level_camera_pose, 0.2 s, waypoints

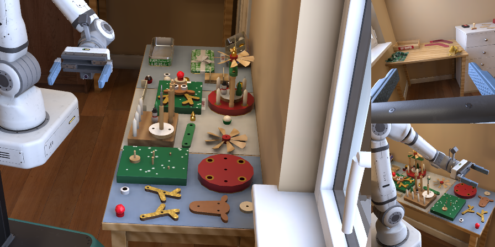R -244 659 1305, -11 10 -99, -99 1 11, 110. Camera 1052, 1 51 86, 100 -2 0
R439665576489510401401501511110

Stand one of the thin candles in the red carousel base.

R448666580505517402400497494110
